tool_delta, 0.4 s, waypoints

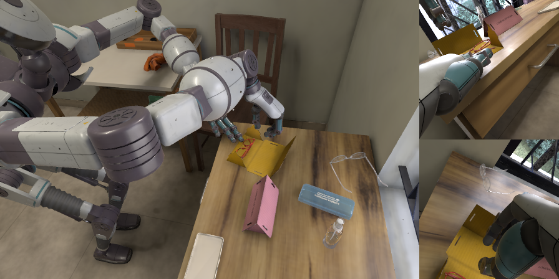R 125 673 696, -15 98 9, 84 17 -51, 22, tips 22 37 153, 30 79 154, 6 78 154. L -46 841 830, 4 94 -33, -65 27 71, 35, tips 73 -128 91, 37 -178 119, 6 -189 126. Base. Camera 1548, -7 71 70, 100 10 0

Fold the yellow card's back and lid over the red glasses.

R479591487520500500496t500504499i500499500m500499500 L499506510492501497485t500500500i500501500m497523521 B500500500
